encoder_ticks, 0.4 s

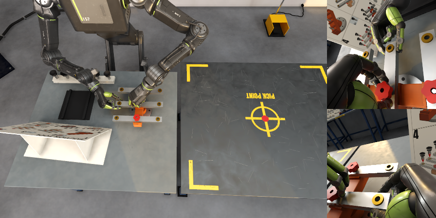R joints 23 20 -57 105 10 -38 91, 431 107 81, 2 84 -54, 100 -2 -1, 14, tips 15 25 124, 15 64 125, 6 45 62, -10 43 56, -22 42 51. L joints 45 63 -57 111 83 -54 -24, 428 213 104, 0 1 -100, -47 88 1, 25, tips 15 -27 124, 25 -67 125, 6 -67 125, -10 -40 60, -21 -40 55. Torso joints 413. Base. Camera 897 385 965, -45 -4 -89, -5 100 -3
2305,2273,1394,3240,2166,1621,3078,14,15,25,124,15,64,125,6,45,62,-10,43,56,-22,42,51,2556,2761,1401,3307,2990,1429,1773,25,15,-27,124,25,-67,125,6,-67,125,-10,-40,60,-21,-40,55,413,0,0,2048

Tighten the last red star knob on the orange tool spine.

2304,2273,1394,3241,2165,1619,3079,0,20,61,109,21,34,111,6,45,62,-11,43,55,-21,41,52,2648,2623,1387,3090,3216,1118,1186,10,17,-46,118,23,-56,123,6,-56,121,-10,-41,58,-21,-40,52,413,0,0,2048
